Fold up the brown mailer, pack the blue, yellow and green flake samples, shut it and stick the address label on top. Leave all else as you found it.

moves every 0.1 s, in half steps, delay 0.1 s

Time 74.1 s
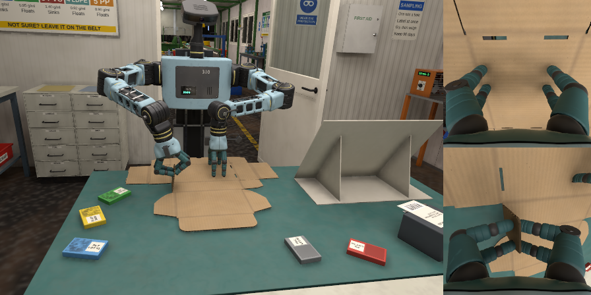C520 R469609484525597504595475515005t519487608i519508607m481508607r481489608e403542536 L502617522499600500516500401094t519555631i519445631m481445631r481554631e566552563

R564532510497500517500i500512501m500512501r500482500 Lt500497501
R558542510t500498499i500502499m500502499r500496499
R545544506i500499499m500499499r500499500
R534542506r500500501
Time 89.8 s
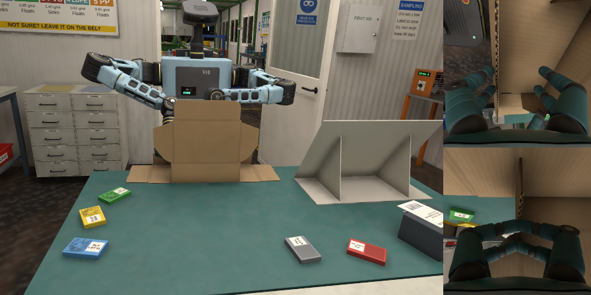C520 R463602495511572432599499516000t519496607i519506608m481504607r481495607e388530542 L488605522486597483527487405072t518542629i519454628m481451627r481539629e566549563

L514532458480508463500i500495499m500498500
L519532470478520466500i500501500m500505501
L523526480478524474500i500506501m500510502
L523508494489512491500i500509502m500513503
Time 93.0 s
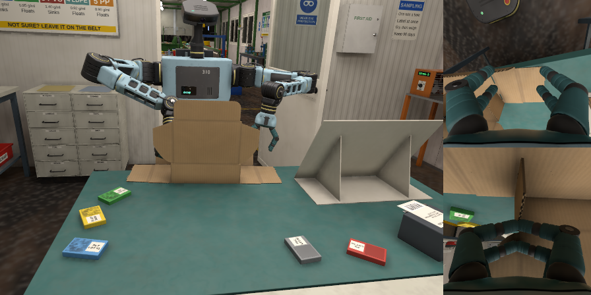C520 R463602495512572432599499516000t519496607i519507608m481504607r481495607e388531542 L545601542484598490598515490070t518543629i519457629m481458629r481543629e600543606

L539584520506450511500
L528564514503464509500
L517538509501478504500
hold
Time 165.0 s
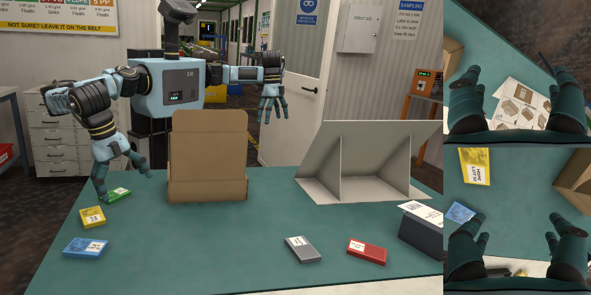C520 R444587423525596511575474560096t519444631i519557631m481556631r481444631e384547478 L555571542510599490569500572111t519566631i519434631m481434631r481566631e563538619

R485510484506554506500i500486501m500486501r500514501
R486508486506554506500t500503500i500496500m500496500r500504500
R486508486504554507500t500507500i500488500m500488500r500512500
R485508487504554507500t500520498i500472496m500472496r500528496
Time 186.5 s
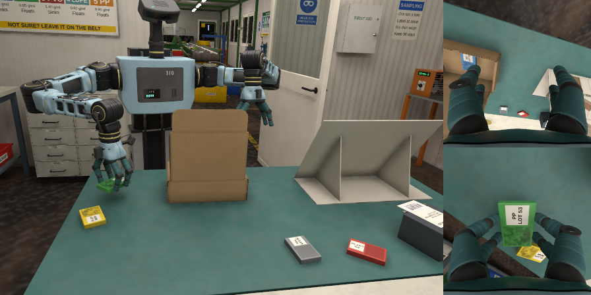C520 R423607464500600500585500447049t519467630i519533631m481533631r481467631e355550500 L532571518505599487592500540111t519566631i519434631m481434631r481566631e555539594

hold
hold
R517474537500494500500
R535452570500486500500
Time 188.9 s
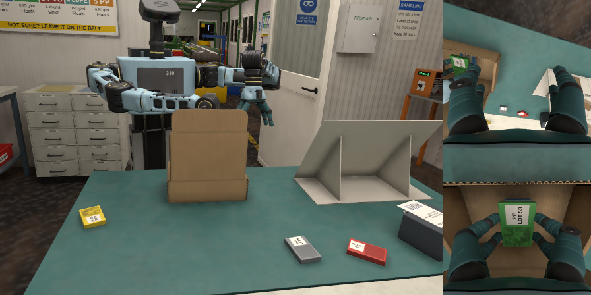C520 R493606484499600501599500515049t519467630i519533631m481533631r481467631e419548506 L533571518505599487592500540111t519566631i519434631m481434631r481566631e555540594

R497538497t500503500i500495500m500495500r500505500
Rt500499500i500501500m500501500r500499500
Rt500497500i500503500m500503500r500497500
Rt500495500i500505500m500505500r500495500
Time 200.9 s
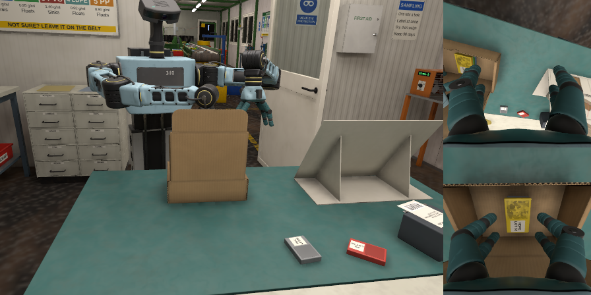C520 R492597485500600500599500515063t519460631i519539631m481540631r481460631e417545505 L533571518505599487592500540111t519565631i519435631m481434631r481566631e555539593

R434414579492500500500t500501500i500498500m500498500r500502500e437468467 L459454447494548483500t500490499i500510499m500510499r500489499
R412438550487500499500t500505500i500493499m500493499r500507499e418476466 L462456453494550483500t500489500i500511500m500511500r500489500
R392468516484500498500i500495500m500495500r500505500e398490463 L468458459494550483500t500489500i500511500m500511500r500489500
R380500478484500498500e381502465 L471460464494550483500t500488500i500512500m500512500r500488500
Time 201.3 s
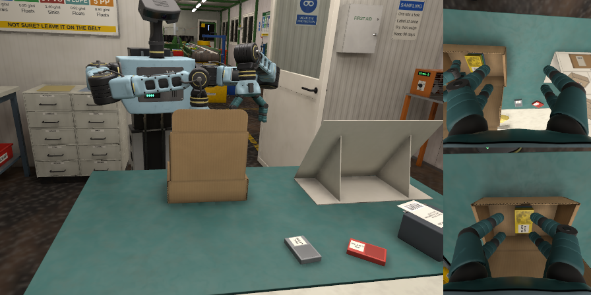C520 R484584496501600495599499515039t519472631i519528631m481528631r481472631e408541500 L527564510510598484598493516080t519547631i519451631m481451631r481549631e552536584

R379524454484500498500i500496499m500496499r500504499 L472460466494550483500t500491500i500511500m500511500r500489500
R400554439486500500500t500508498i500488497m500488497r500512497 L473460467494552483500t500492499i500513499m500513499r500487499
R427574437489500500500t500502499i500496499m500496499r500504499 L475460469494552483500t500498500i500503500m500503500r500497500
R456566453t500506499i500490498m500490498r500510498 L475460469494550483500t500489499i500515498m500515498r500485498
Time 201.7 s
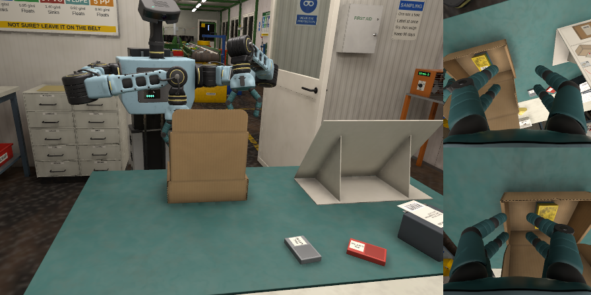C520 R467586491503599486599499515026t519478630i519521630m481521630r481479630e390542495 L523558504513597478598485490054t519535631i519464631m481464631r481536631e549534579

Rt500497502i500505502m500505502r500495502 L476462470496550484500t500501500i500499500m500499500r500501500
R490518490 L476462470496550484500t500502500i500497500
L475462472494550483500
Rt500499500 L475462472494550483500
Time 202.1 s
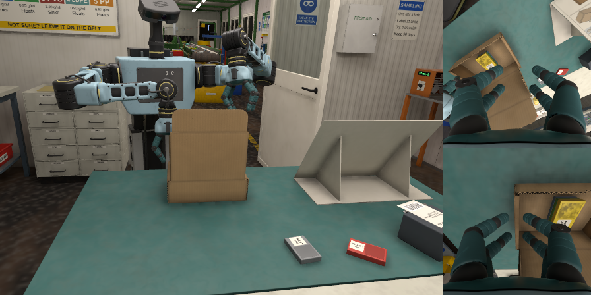C520 R462594485503599484599500515024t519479631i519519630m481519630r481481630e384545495 L520552499514595473590476465047t519533631i519469631m481469631r481531631e547531575

Ri500502500 L475464469494550483500
L475466466496550482500
L473468464496550482500
L472470463494550483500e479480479
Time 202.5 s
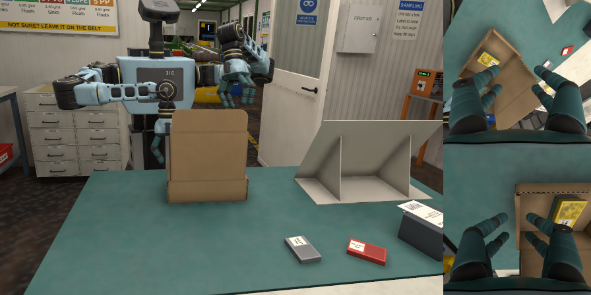C520 R462594485503599483599500515028t519478631i519522631m481522631r481478631e384546495 L516547494514593466575468443052t519534631i519466631m481466631r481534631e544528572

L469470460494550483500
L469472457494550483500
L466474455494550483500
L465478450494550483500
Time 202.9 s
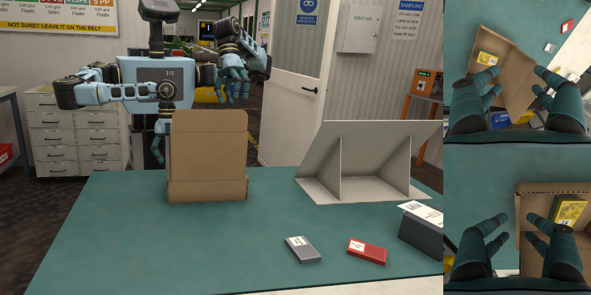C520 R462594485503599483599500515028t519478631i519523631m481522631r481478631e384545495 L512543487513591461555460426053t519534631i519465631m481466631r481534631e540525568

L462480447493550484500
L458484443494548486500
L452486435494544486500
L441490418494534489500
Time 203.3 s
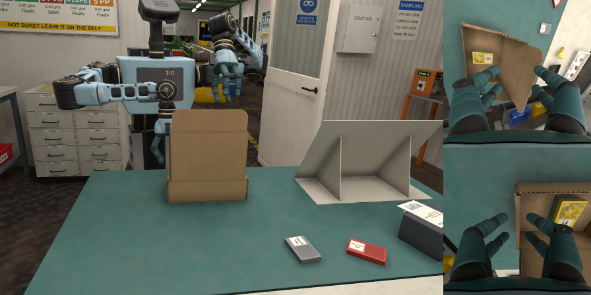C520 R462594485503599483599500515028t519478631i519523631m481522631r481478631e384545495 L507540480510589456533456417053t519534631i519465631m481466631r481534631e535523563

L433494406496524493500
L444496423
L464498455497506497500
hold
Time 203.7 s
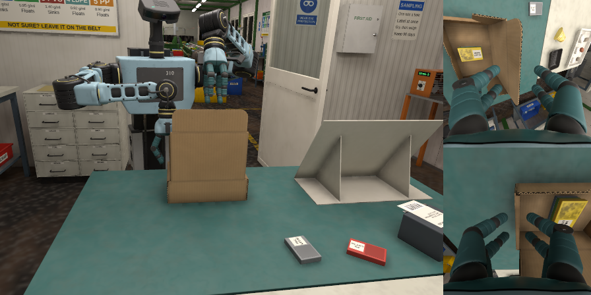C520 R462594485503599483599500515028t519478631i519523631m481522631r481478631e384545495 L498538466506588454514453413053t519534631i519465631m481466631r481534631e523521555

hold
hold
L500500503
hold
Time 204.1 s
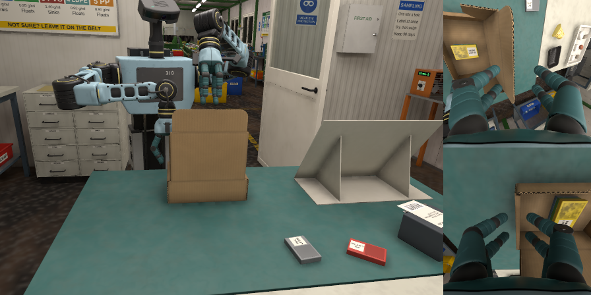C520 R462594485503599483599500515028t519478631i519523631m481522631r481478631e384545495 L496538463507588453513452413053t519534631i519465631m481466631r481534631e520521553

hold
hold
L497498503
R501498501
hold
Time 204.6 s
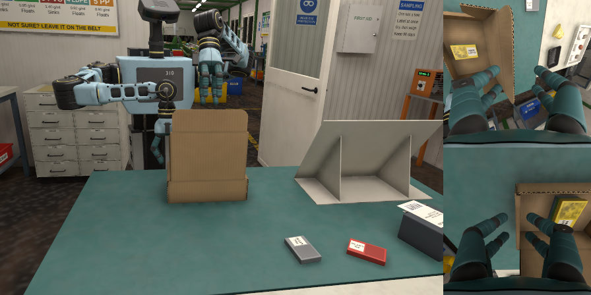C520 R462594485503599483599500515028t519478631i519523631m481522631r481478631e384545495 L495538463507588453513452413053t519534631i519465631m481466631r481534631e520521553

hold
L500500503
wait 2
R500524503t500503499i500496499m500496499r500504499 L501514501t500495500i500505500m500505500r500495500
R500548503t500506498i500491497m500491497r500509497 L501528499
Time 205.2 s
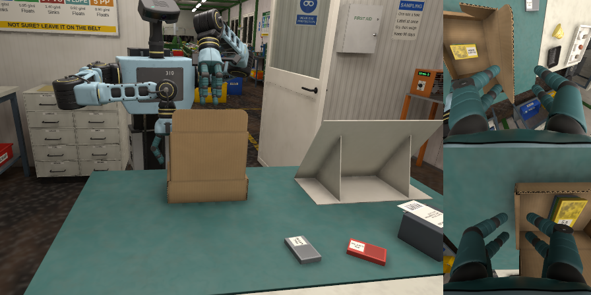C520 R462594485503599483599500515028t519478631i519523631m481522631r481478631e384545495 L495538463507588453513452413052t519534631i519465631m481466631r481534631e520521553

R500568503t500502499i500497499m500497499r500503499 L501542499i500505500m500505500r500495500
R500576503t500499501i500501501m500502501r500498501 L503546497t500496499i500506499m500506499r500494499
R500578503 L503548497t500499500i500501500m500501500r500499500
R500574503t500498501 L501546499e510520501
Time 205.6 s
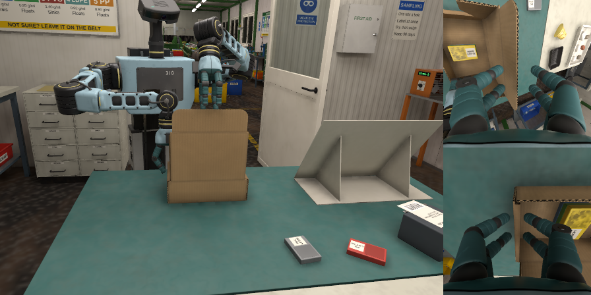C520 R462604485502599483599500515022t519480631i519519630m481519630r481481630e384549495 L496544462507588453513452413040t519528631i519472631m481472631r481528631e522524553

R500556503 L500534500
Ri500501500
hold
R500502503t500505500i500495500m500495500r500505500 L500502503t500495500i500505500m500505500r500495500
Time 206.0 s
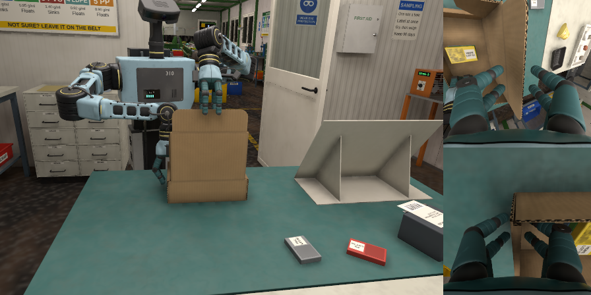C520 R462612485503599483599500515025t519479631i519520631m481521631r481480631e384554496 L496549462507588453513452413042t519529631i519471631m481471631r481529631e523526554

Ri500495500
Rt500505500i500495500m500494500r500505500 Lt500495500i500505500
Rt500505500i500495500m500494500r500505500 Lt500495500i500505500m500505500r500495500
Rt500505500i500495500m500494500r500505500 Lt500495500i500505500m500505500r500496500
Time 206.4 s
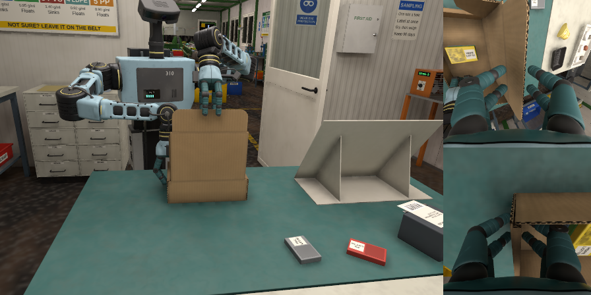C520 R462613485503599483599500515015t519484631i519516631m481515631r481484631e384554496 L496550462507588453513452413032t519524631i519476631m481476631r481524631e523526554

Rt500505500i500495500m500494500r500505500 Lt500495500i500505500m500505500r500496500
Rt500505500i500495500m500494500r500505500 Lt500495500i500505500m500505500r500496500
Rt500501500i500499500m500498500r500501500 Lt500495500i500505500m500505500r500496500
Rt500506497i500492496m500491495r500509496 Lt500495500i500505500m500505500r500496500
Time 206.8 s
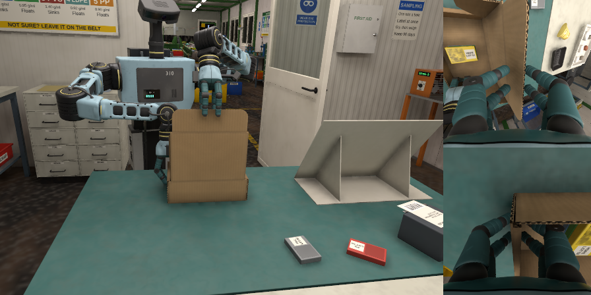C520 R462613485503599483599500515006t519489632i519511631m481511632r481488632e384554496 L496550462507588453513452413020t519517631i519481631m481481631r481520631e523526554

Rt500511494i500484492m500482491r500518491 Lt500495500i500505500m500505500r500496500
Rt500515492i500478488m500477487r500523487 Lt500495500i500505500m500505500r500496500
Ri500480489r500522488 Lt500495500i500505500m500505500r500496500
Rr500521489 Lt500495500i500505500m500505500r500496500
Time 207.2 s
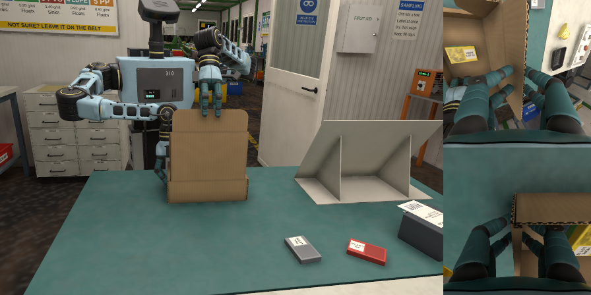C520 R462613485503599483599500515003t519490630i519510630m481510631r481490631e384554496 L496550462507588453513452413008t519511631i519487631m481487631r481515631e523526554

Rt500513494 Lt500495500i500505500m500505500r500496500
Lt500499500i500505500m500505500r500496500
Lt500497498i500504498m500504498r500497499
Lt500491495i500512494m500512494r500489495
Lt500485492i500519489m500519489r500482490
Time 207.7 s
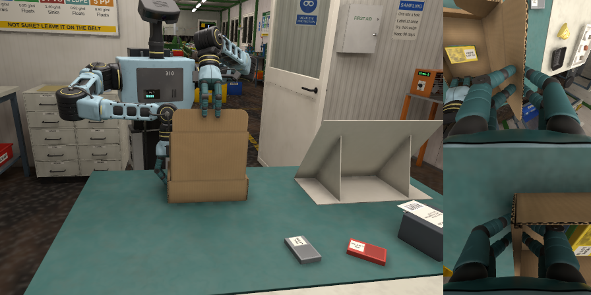C520 R462613485503599483599500515003t519490630i519510630m481510631r481490631e384554496 L496550462507588453513452413002t519509632i519491632m481491631r481511631e523526554

R500500503 Lt500485492i500520489m500520489r500482490
R500508503 Lr500483491
R500514503 L499498504496500499500
R499516501 L500500514483500497500t500486493
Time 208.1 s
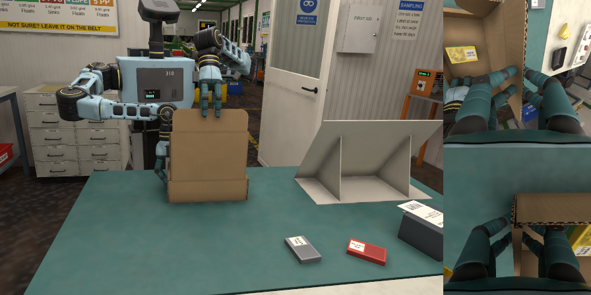C520 R462613485503599483599500515003t519490630i519510630m481510631r481490631e384554496 L496550462507588453513452413000t519507630i519492630m481493630r481508629e523526554

L498502527468500496500
L497506537458500494500
L495512541452500494500
L494516542452500494500
